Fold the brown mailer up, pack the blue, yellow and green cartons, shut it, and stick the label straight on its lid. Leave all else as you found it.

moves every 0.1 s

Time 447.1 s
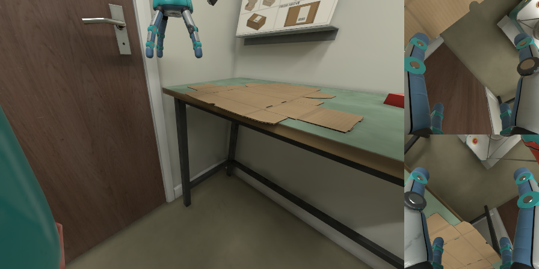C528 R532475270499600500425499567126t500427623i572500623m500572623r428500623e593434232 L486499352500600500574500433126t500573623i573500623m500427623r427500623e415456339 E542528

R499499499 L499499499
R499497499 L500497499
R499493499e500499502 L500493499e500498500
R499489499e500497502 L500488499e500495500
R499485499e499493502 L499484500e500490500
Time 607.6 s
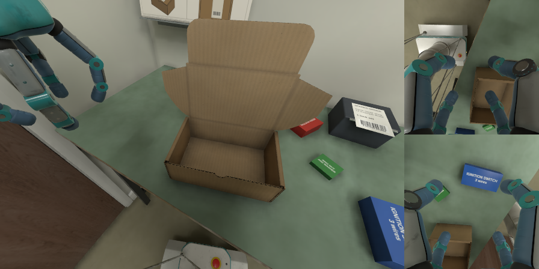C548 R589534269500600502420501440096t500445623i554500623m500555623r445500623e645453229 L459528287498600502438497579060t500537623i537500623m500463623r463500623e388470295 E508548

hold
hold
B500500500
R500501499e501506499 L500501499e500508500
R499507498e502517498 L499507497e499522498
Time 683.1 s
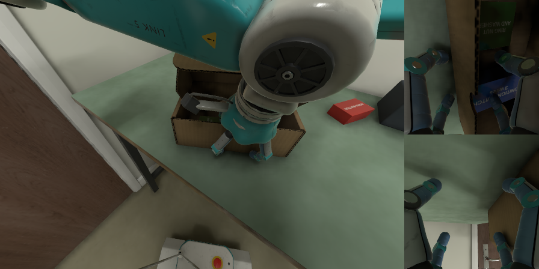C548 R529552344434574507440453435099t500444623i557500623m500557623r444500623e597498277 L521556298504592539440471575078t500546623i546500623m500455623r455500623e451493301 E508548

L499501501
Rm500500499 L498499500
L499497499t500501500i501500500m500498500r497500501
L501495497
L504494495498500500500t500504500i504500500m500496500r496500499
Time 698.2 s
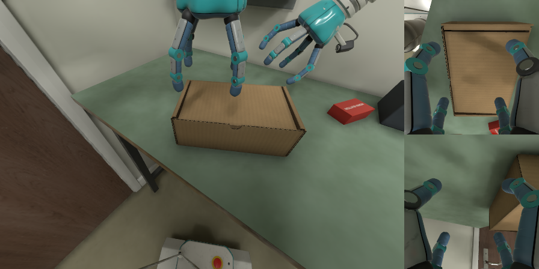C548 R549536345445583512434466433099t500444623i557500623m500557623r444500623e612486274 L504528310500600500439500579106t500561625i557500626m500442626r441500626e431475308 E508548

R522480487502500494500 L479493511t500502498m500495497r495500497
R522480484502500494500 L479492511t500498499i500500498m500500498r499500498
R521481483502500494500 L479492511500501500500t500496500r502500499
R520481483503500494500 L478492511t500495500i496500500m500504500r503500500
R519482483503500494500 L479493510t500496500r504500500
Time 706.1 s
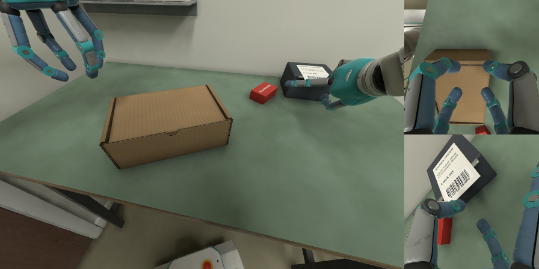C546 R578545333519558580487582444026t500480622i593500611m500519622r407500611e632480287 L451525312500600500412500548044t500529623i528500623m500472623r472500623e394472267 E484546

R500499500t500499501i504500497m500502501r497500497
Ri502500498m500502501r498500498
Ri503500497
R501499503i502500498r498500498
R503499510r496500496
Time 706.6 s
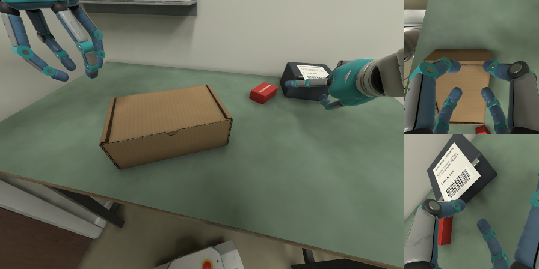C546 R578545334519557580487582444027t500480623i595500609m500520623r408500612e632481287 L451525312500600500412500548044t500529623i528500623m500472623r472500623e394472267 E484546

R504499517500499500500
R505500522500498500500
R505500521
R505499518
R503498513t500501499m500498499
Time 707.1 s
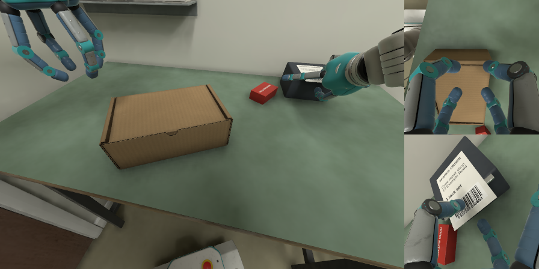C546 R580545345517557580488582444027t500479623i596500609m500520623r408500612e632478288 L451525312500600500412500548044t500529623i528500623m500472623r472500623e394472267 E484546

R502498506t500505498i498500502m500492497r497500498
R500498502t500501500i501500500m500498500r496500496
Rt500504499i498500502m500493498r498500498
Rt500507497i496500503m500490495r502500501
Rt500499500i500500499m500500501r498500499
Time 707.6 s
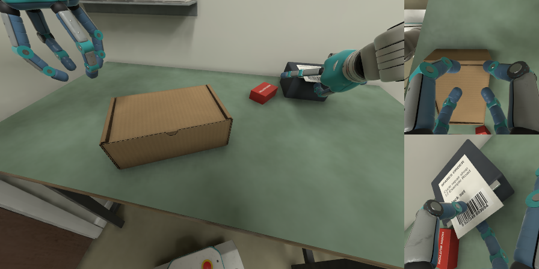C546 R581545347517557580488582444015t500484621i594500610m500513621r406500610e632477288 L451525312500600500412500548044t500529623i528500623m500472623r472500623e394472267 E484546

Rt500501500i501500499m500497500r500500501
R500498499t500495502i504500497m500506503r497500498
Rt500502500i501500500m500497499r501500501
Rt500500502i501500499m500503502r499500499
Rt500501500m500498500
Rt500504498i498500502m500492497r501500501
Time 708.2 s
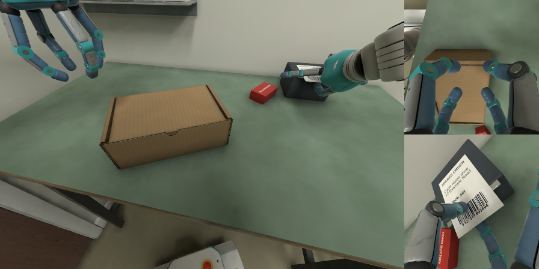C546 R581545347517557580488582444016t500484623i596500609m500513622r405500609e632477288 L451525312500600500412500548044t500529623i528500623m500472623r472500623e394472267 E484546

Rt500500501i501500499m500502501r499500499
Rt500502501m500501501
R501498499t500499501i500500499m500501501
Rt500504498i499500501m500493497r501500501
R500498499t500501500i502500499m500499500r499500499
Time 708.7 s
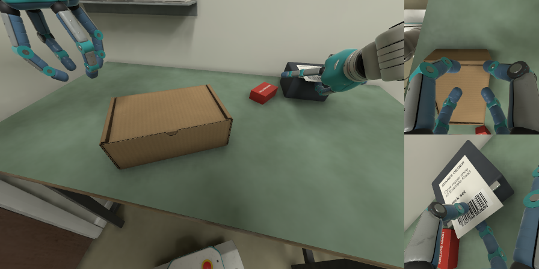C546 R581545347517557580488582444011t500486622i594500611m500510622r405500610e632477288 L451525312500600500412500548044t500529623i528500623m500472623r472500623e394472267 E484546

Rt500505499i501500499m500495498r501500500
Rt500502502i503500497m500502503r498500498
Rt500501500i502500498m500499500r498500498
R500498499t500500501m500502502
Rt500503499m500497499
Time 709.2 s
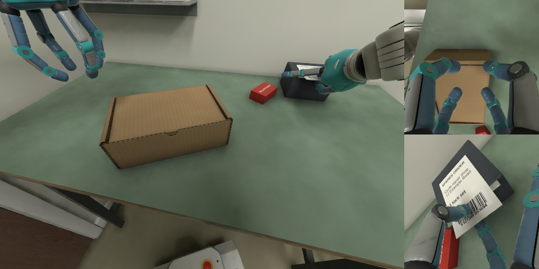C546 R581544347517557580488582444006t500489623i594500611m500509622r407500611e632477288 L451525312500600500412500548044t500529623i528500623m500472623r472500623e394472267 E484546

Rt500502500m500499501
R500498500t500504501m500497501
Rt500503501m500497501
Rt500504500m500496500
R501498499t500502499m500497499
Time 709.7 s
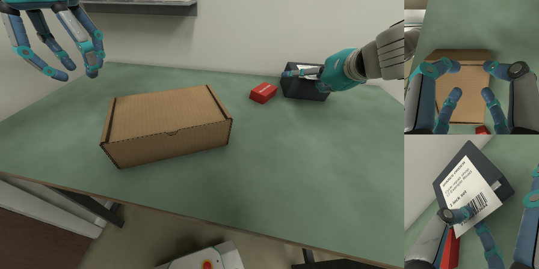C546 R581544347517557580488582444000t500493624i594500611m500507624r407500611e632477288 L451525312500600500412500548044t500529623i528500623m500472623r472500623e394472267 E484546

Rt500505496i501500499m500491494r499500499
Rt500509494i498500501m500486490r501500501
Rt500511493i496500503m500485489r504500503
R500498499i495500504m500486491r505500504
R500497498i496500503m500487492r506500504
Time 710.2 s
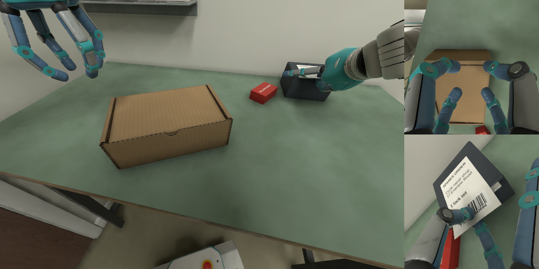C546 R581544347517557580488582444000t500495622i588500616m500504622r410500614e632477288 L451525312500600500412500548044t500529623i528500623m500472623r472500623e394472267 E484546

R500492497r506500504
R499487496i498500501
R499479495498500501500r505500503
R499471496497500501500
R500465496496500501500i497500502r504500502
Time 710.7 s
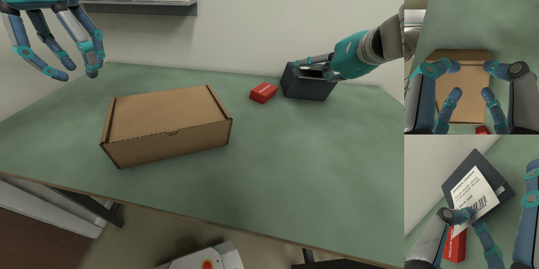C546 R580535345517559579487580442000t500495622i584500618m500504622r417500619e634471287 L451525312500600500412500548044t500529623i528500623m500472623r472500623e394472267 E484546

R500462496496500501500i496500502r504500502
R499464496496500501500
R499470496497500500500i498500501r503500502
R500482498i497500501r503500501
hold
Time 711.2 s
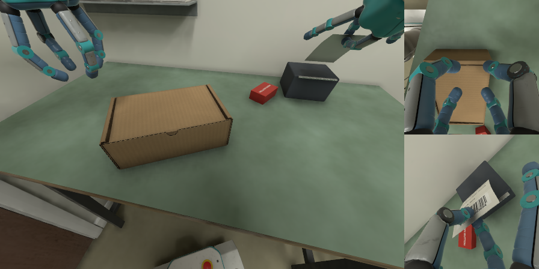C546 R580520343516564575487577437000t500495622i581500620m500504622r421500621e636459283 L451525312500600500412500548044t500529623i528500623m500472623r472500623e394472267 E484546

hold
Ri497500501r502500501
R500498499
hold
R497498498
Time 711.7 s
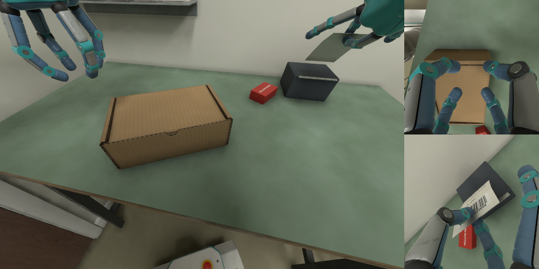C546 R580519343516564575487577437000t500495622i576500621m500504622r425500622e636459283 L451525312500600500412500548044t500529623i528500623m500472623r472500623e394472267 E484546

R490499495500499500500e495500508
R478499491499497500500e490505515
R465498486499495500500
R457498483498494500500
R454497482495495499500
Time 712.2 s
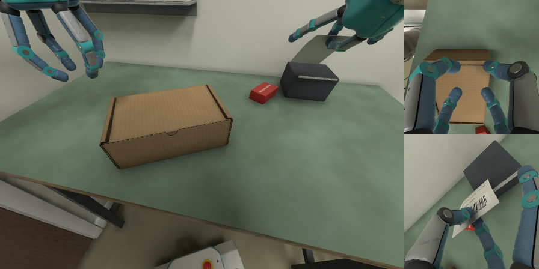C546 R566519338511566575491576435000t500495622i576500621m500504622r425500622e629464293 L451525312500600500412500548044t500529623i528500623m500472623r472500623e394472267 E484546

R452497481495495498500
R451497481498495497500
R452498480500494498500
R452498480501493500500
R452498480502492503500
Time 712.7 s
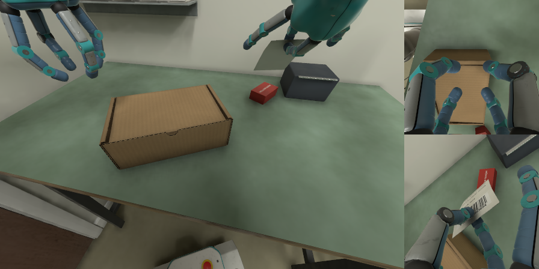C546 R539519327505568573501573432000t500495622i576500621m500504622r425500622e605475310 L451525312500600500412500548044t500529623i528500623m500472623r472500623e394472267 E484546

R452498480503491504500
R454498481502492503500e451501515
R455498482501493502500e445484514
R457499483501493500500e446477511
R462501486501493500500e453477506
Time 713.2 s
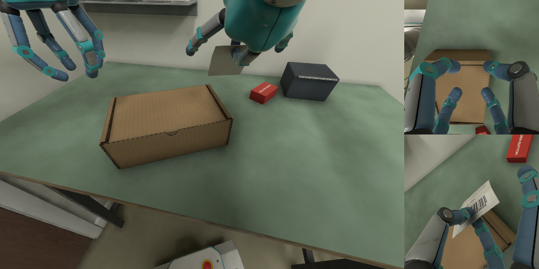C546 R513519317491566575508575435000t500495622i576500621m500504622r425500622e576473318 L451525312500600500412500548044t500529623i528500623m500472623r472500623e394472267 E484546

R465502488500493500500e458477502
R467503489500493500500e462481499
R468502489501493501500e468492497
R470502490501494501500e473501496
R475502492501495500500
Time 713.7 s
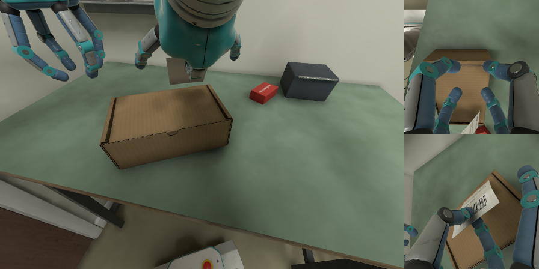C546 R494521311482564574515577437000t500495622i576500621m500504622r425500622e556466318 L451525312500600500412500548044t500529623i528500623m500472623r472500623e394472267 E484546

R483501494500496500500
R491499496
R497499497500499500500
R499499498
hold
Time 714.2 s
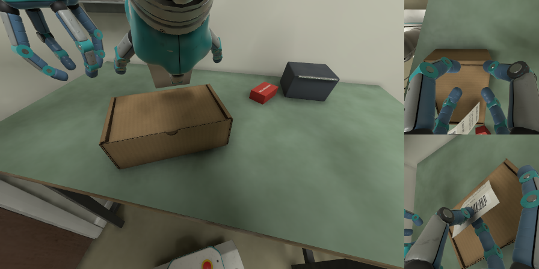C546 R489521310479564574518577438000t500495622i576500621m500504622r425500622e552467317 L451525312500600500412500548044t500529623i528500623m500472623r472500623e394472267 E484546

hold
R500502501
R498506503
R497508504
R497509503
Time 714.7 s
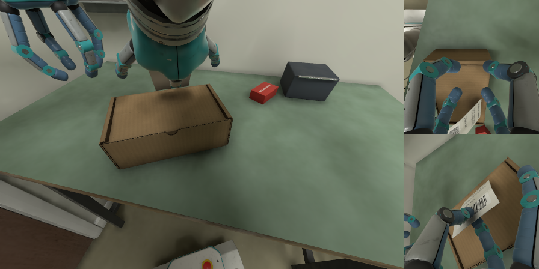C546 R488523311479564574518576438000t500495622i576500621m500504622r425500622e552468317 L451525312500600500412500548044t500529623i528500623m500472623r472500623e394472267 E484546

R499509498
R501509494
R502508492
R503509492 L502499500
R503510492 L507501502
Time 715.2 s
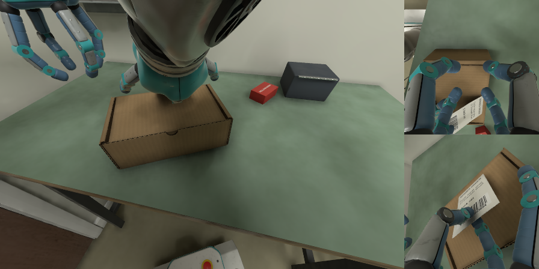C546 R488529309479564574518576438000t500495622i576500621m500504622r425500622e550472316 L452525312500600500412500548044t500529623i528500623m500472623r472500623e394472267 E484546

R502510492 L513503504
R502511493 L517505505
R502511494 L519505506
R502511494 L521506506
R502511495 L520506506
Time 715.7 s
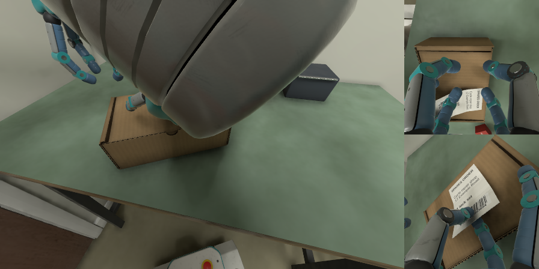C546 R489536305479564574518577438000t500495622i576500621m500504622r425500622e548478315 L461528315500600499412500548044t500529623i528500623m500472623r472500623e402474271 E484546

R501509496 L517505505
R500505497 L513503504
R500502498 L507501502
hold
hold
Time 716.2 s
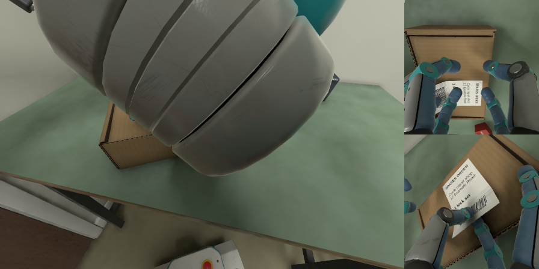C546 R489539305479564574518577438000t500495622i576500621m500504622r425500622e548480314 L467530317500600499412500548044t500529623i528500623m500472623r472500623e408475274 E484546

hold
L507500501
L515502503
L521504504
L525506505
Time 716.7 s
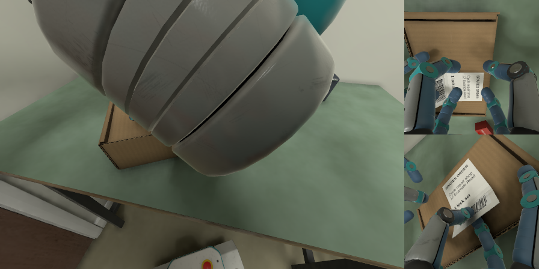C546 R489539305479564574518577438000t500495622i576500621m500504622r425500622e548480314 L473532319500600499412500548044t500529623i528500623m500472623r472500623e413476276 E484546

L526506506
R501499499 L526506506
L524507505
L520510503
L512513500
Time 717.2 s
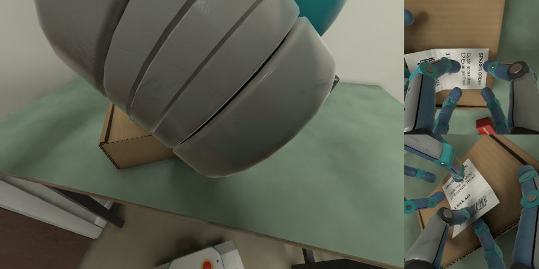C546 R489540304479564574518577438000t500495622i576500621m500504622r425500622e548480314 L486537321500600499412500548044t500529623i528500623m500472623r472500623e426478278 E484546

L505515498
L501513499
L500510499
L500507499
L500505499
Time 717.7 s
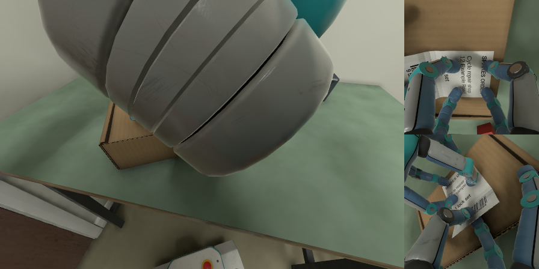C546 R489540305479564574518577438000t500495622i576500621m500504622r425500622e548480314 L486543321500600500412500548043t500529623i528500623m500472623r472500623e428481278 E484546

hold
L500505499
hold
Li501500501m500499501
Rt500508495m500491494
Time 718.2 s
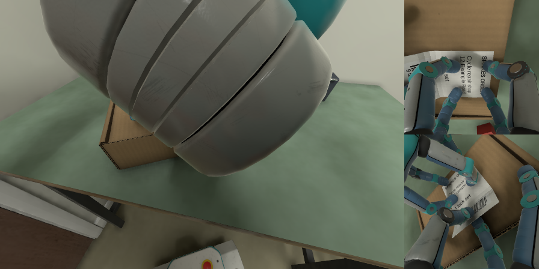C546 R489540305479564574518577438000t500495622i576500621m500504622r425500622e548480314 L486543321500600500412500548044t500529623i528500623m500472623r472500623e428481278 E484546

Rt500503498m500497498
Rt500499500m500501500 Lr499500501
R500497499t500498500m500502500 Lm500498501
Rt500496500m500503499
Rt500497500m500501499
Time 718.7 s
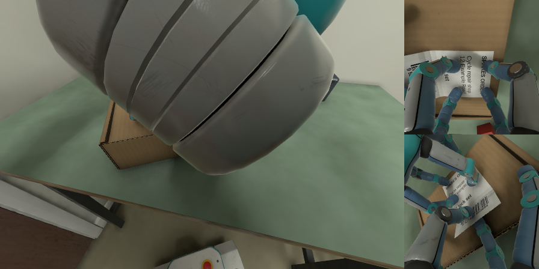C546 R489539305479564574518577438003t500492622i576500621m500509623r425500622e548480314 L486543321500600500412500548043t500529623i528500623m500472623r472500623e428481278 E484546

Lr498500501
hold
Rt500497500i503500499m500502498r497500499
Rt500496501i511500494m500503499r488500494
R501498499i514500492m500503499r487500493
